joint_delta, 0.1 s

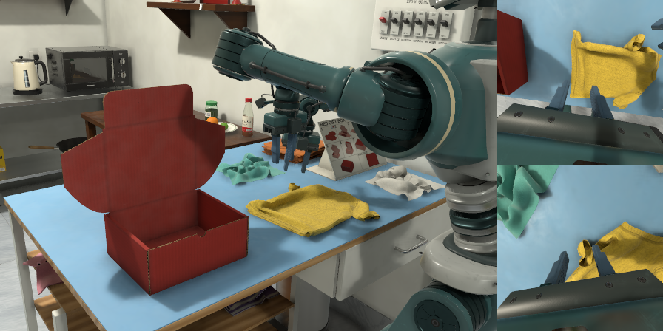R joints 85 17 -107 65 -90 64 -93, 584 -92 83, 13 5 -99, -60 -79 -12, 45. L joints 104 25 -111 97 100 -74 65, 460 83 185, 1 1 -100, -5 -100 -1, 40. Torso joints 439. Base. Camera -373 894 570, 72 -60 -33, -63 -78 3

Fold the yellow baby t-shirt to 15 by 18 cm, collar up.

R491494496494493492515500 L493492497479500503580500 B500500500
